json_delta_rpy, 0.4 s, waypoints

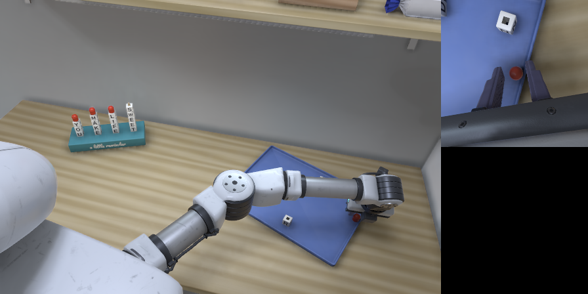R 821 -449 37, 40 7 -91, 17 -98 0, 32. Base. Camera 91 -289 867, 69 26 -68, 36 -93 2

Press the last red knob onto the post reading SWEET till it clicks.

{"arm": {"position": {"x": 0.0, "y": -0.1, "z": -6.5}, "rotation": {"roll": 0.0, "pitch": 0.0, "yaw": -0.1}}}
